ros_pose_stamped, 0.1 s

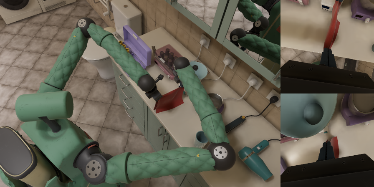R 763 -250 959, 18 -6 -98, -32 -95 0, 2. L 594 -191 960, 37 -12 -92, -31 -95 0, 1. Base. Camera 13 -596 1990, 42 40 -81, 65 -75 -3
right_pose: {position: {x: 0.7630, y: -0.2497, z: 0.9590}, orientation: {x: 0.982, y: -0.162, z: 0.095, w: 0.015}}
right_gripper: {position: 0.0016}
left_pose: {position: {x: 0.5942, y: -0.1908, z: 0.9598}, orientation: {x: 0.968, y: -0.156, z: 0.197, w: 0.030}}
left_gripper: {position: 0.0014}
base: {forward: 0.0000, left: 0.0000, turn_left: 0.000}

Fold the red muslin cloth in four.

right_pose: {position: {x: 0.7650, y: -0.2439, z: 0.9777}, orientation: {x: 0.982, y: -0.161, z: 0.095, w: 0.015}}
right_gripper: {position: 0.0008}
left_pose: {position: {x: 0.5952, y: -0.1847, z: 0.9787}, orientation: {x: 0.968, y: -0.155, z: 0.196, w: 0.029}}
base: {forward: 0.0000, left: 0.0001, turn_left: 0.000}
